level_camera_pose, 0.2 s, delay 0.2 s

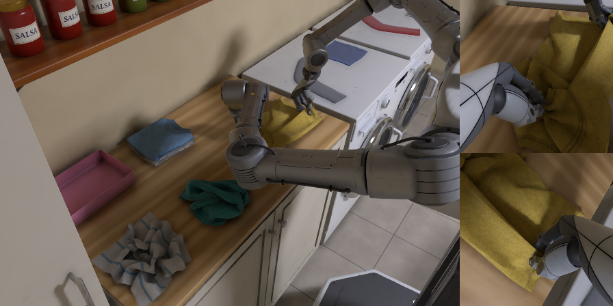R 301 882 1219, 44 84 -31, -68 54 49, 0, tips 19 54 130, 27 62 137, 6 59 134, -11 54 132. L 76 880 1075, 32 91 -26, 13 -31 -94, 0, tips 19 -51 132, 27 -62 136, 6 -60 136, -11 -53 131. Base. Camera 915, 0 67 75, 100 0 0
R575721555544584469432554549000t500500500i500500500m500500500r500500500 L519720519532591474513469406000t500500500i500500500m500500500r500500500 B500500500

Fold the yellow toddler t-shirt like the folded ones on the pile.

R575721555545584468432555549000t503525485i493476488m500490495 L519721519532591473513468406000t504469482i494525488m500512494
